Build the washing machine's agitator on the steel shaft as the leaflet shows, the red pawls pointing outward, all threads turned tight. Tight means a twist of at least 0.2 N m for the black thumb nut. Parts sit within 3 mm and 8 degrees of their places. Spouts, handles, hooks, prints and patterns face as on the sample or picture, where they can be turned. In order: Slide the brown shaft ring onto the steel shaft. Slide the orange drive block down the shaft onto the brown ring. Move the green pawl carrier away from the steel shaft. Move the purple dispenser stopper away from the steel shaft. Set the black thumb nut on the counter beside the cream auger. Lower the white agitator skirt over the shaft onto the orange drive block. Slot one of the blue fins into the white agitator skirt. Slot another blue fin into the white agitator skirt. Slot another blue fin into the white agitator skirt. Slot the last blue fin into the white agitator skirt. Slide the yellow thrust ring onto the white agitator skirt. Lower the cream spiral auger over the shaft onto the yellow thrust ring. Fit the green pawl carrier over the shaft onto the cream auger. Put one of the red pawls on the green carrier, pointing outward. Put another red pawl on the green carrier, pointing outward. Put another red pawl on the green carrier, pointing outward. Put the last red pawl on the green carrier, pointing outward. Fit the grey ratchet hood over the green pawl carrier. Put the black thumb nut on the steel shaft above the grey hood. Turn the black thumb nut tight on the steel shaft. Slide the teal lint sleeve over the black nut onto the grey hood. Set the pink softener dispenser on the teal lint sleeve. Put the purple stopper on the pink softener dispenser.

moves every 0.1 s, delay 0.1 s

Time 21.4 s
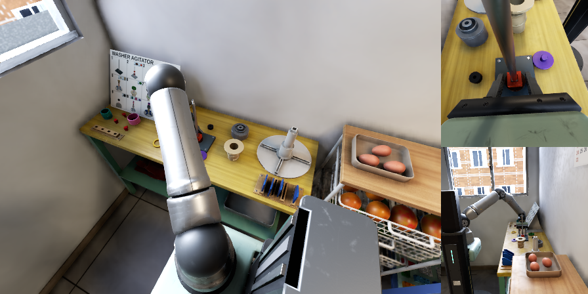C551 R474671405564571471459500409045e464572359

hold
R494494502
R488487505500499500500
R482480510500496500500
R480477513501490501500
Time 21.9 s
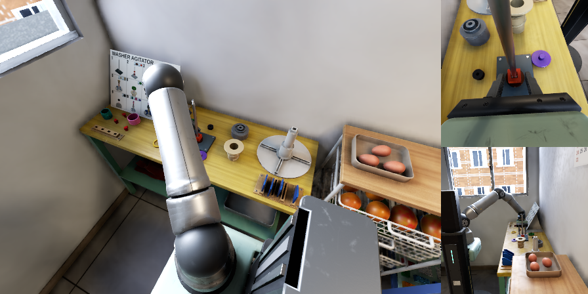C551 R470667407565571472460500408045e463571359

R481477517501480503500
R485479521501470505500
R490483524500466506500e507475485
R493486525500465506536e513476487
R497490527499465506500
